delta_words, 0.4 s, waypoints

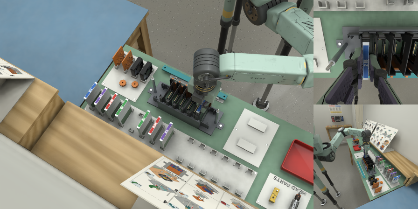R 59 1032 436, 0 100 -1, -85 0 52, 9. Base. Camera 1146, -8 92 39, 100 9 0

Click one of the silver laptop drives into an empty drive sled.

R up 11 tipaway 0 close 9
